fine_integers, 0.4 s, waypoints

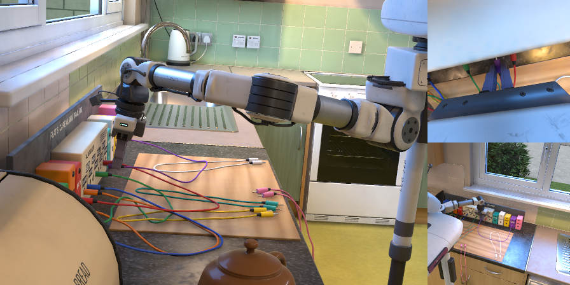R 867 -49 63, 18 -1 -98, -2 -100 0, 10. Base. Camera 705 1407 456, -4 -97 -22, -100 3 7
86728,-4881,6288,31238,-252,2804,1045,0,0,0

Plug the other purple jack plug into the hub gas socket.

88138,-4897,6177,31245,-263,2831,7,-13,1,1
